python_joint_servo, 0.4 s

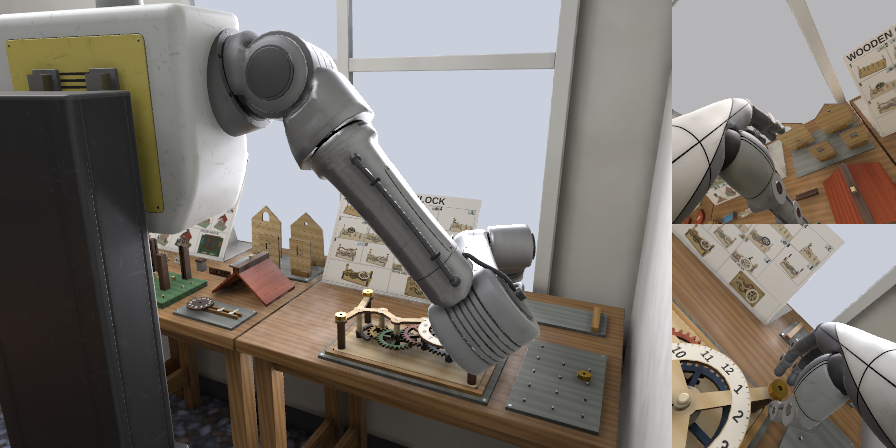R joints -12 43 -2 108 37 -50 7, 488 -497 95, 6 1 -100, 99 9 6, 31, tips 15 28 134, 26 76 135, 4 74 134, -11 43 67. L joints 80 66 -88 122 47 -65 88, 649 201 370, 0 0 -100, -100 0 0, 104, tips 9 10 133, 25 -112 135, 6 -113 135, -11 -113 131. Torso joints 911. Base. Camera -565 -524 607, 90 32 -29, 33 -94 -2
right.servo_j([-0.207, 0.748, -0.043, 1.882, 0.647, -0.868, 0.116])
right.gripper.move(0.031)
right.move_thumb(0.015, 0.028, 0.134)
right.move_index(0.026, 0.076, 0.135)
right.move_middle(0.004, 0.074, 0.134)
right.move_ring(-0.011, 0.043, 0.067)
left.servo_j([1.389, 1.155, -1.543, 2.138, 0.814, -1.140, 1.527])
left.gripper.move(0.104)
left.move_thumb(0.009, 0.010, 0.133)
left.move_index(0.025, -0.112, 0.135)
left.move_middle(0.006, -0.113, 0.135)
left.move_ring(-0.011, -0.113, 0.131)
torso.move(0.911)
base.move(0.000, 0.000, 0.000)

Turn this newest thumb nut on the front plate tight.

right.servo_j([-0.177, 0.767, -0.063, 1.879, 0.653, -0.938, 0.139])
right.gripper.move(0.030)
right.move_index(0.026, 0.074, 0.135)
right.move_middle(0.006, 0.073, 0.135)
right.move_ring(-0.011, 0.043, 0.070)
left.servo_j([1.389, 1.156, -1.542, 2.139, 0.814, -1.141, 1.528])
